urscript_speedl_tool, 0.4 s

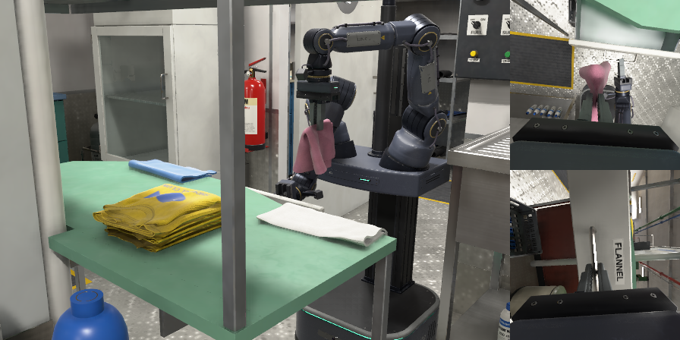R 49 508 1446, -48 12 -87, -8 -99 -9, 10. L 169 249 1419, 0 100 0, -76 0 65, 9. Base. Camera 1267, 0 26 97, 100 0 0

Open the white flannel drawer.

speedl(in_tool([0.006, -0.003, -0.025, 0.00, 0.00, 0.00]), a=5) # right
rq_move(243) # right
speedl(in_tool([0.000, 0.000, 0.000, 0.00, 0.00, 0.00]), a=5) # left
rq_move(243) # left
set_base([0.000, 0.000, 0.000])
